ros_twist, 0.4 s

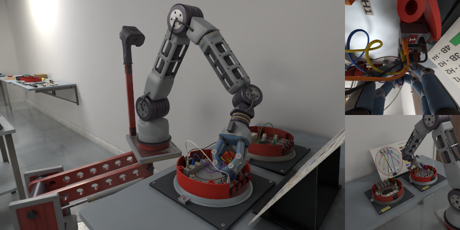R 371 -541 80, -58 -41 -71, 49 -86 10, 0, tips 18 -10 143, 18 6 149, -18 8 146, -18 -7 147. Base. Camera 23 -1037 414, 34 90 -27, 93 -36 -2

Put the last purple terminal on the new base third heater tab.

twist: {linear: {x: 0.000, y: 0.000, z: 0.000}, angular: {x: 0.00, y: 0.00, z: 0.00}}
gripper: {position: 0.011}
thumb: {thumb_x: 0.000, thumb_y: 0.002, thumb_z: -0.003}
index: {index_x: 0.000, index_y: 0.013, index_z: 0.003}
middle: {middle_x: 0.000, middle_y: 0.000, middle_z: 0.000}
ring: {ring_x: 0.000, ring_y: 0.000, ring_z: 0.000}
cmd_vel: {linear: {x: 0.000, y: 0.000}, angular: {z: 0.000}}
